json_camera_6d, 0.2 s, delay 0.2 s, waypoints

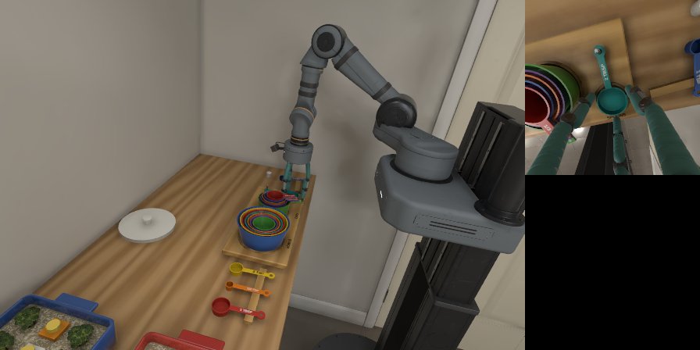R 110 67 1147, -8 89 45, -26 -45 85, 69. Base. Camera 608, 9 -89 -45
{"arm": {"position": [0.110, 0.067, 1.147], "rotation": [-0.962, 0.045, -0.269, -0.260, -0.451, 0.854], "gripper": 0.069}, "base": [0.000, 0.000, 0.000]}

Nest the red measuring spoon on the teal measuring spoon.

{"arm": {"position": [0.111, 0.057, 1.142], "rotation": [-0.960, 0.049, -0.275, -0.267, -0.450, 0.852], "gripper": 0.072}, "base": [-0.001, 0.000, 0.000]}
